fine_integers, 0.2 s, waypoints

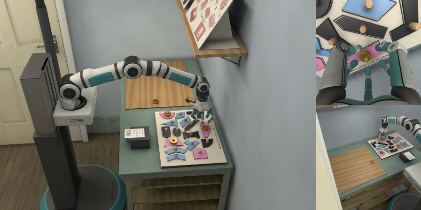R 806 18 80, 8 -1 -100, 99 11 8, 59, tips 0 -37 147, 39 -12 147, 22 31 146, -22 30 147, -36 -11 147. Base. Camera 458 -1508 1353, 4 80 -60, 100 -6 -1
80599,1844,8029,20472,22885,710,5906,0,-3723,14679,3853,-1239,14663,2210,3073,14624,-2207,3033,14650,-3604,-1138,14668,0,0,0

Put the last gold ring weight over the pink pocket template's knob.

77658,4993,8717,20519,22939,608,5924,0,-3812,14684,3556,-1184,14658,2221,3080,14618,-2251,3043,14622,-3569,-1115,14659,-6,10,-2
